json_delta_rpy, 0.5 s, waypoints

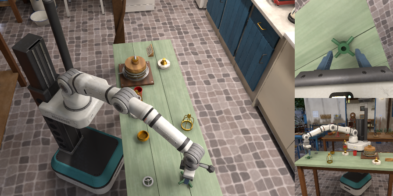R 787 -182 66, 1 0 -100, 10 -100 0, 60. Base. Camera 786 -715 1239, -24 59 -77, 92 38 1

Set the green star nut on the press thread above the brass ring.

{"arm": {"position": {"x": 0.3, "y": 1.4, "z": -49.2}, "rotation": {"roll": 0.0, "pitch": 0.0, "yaw": 1.0}}}
